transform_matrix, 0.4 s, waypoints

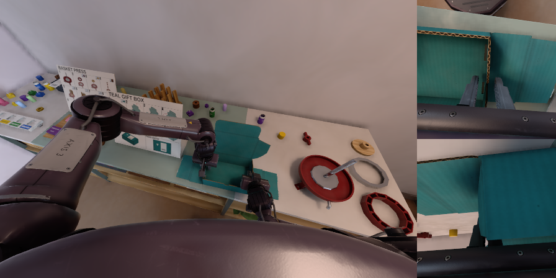R 385 -212 43, 74 -17 -65, 23 97 1, 4. L 422 13 46, 4 0 -100, 23 97 0, 26. Base. Head 0 54. Camera 126 0 700, 58 0 -81, 0 -100 0
right matrix: -0.630 0.228 0.742 0.385 0.157 0.974 -0.165 -0.212 -0.760 0.012 -0.649 0.043; gripper: 0.004
left matrix: -0.973 0.227 0.037 0.422 0.227 0.974 -0.004 0.013 -0.037 0.005 -0.999 0.046; gripper: 0.026
base: 0.000 0.000 0.000
head: -0.001 0.947

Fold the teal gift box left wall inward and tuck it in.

right matrix: -0.640 0.228 0.734 0.382 0.150 0.974 -0.171 -0.213 -0.754 0.000 -0.657 0.034; gripper: 0.006
left matrix: -0.948 0.221 0.228 0.448 0.216 0.975 -0.043 0.006 -0.232 0.008 -0.973 0.057
head: -0.003 0.945
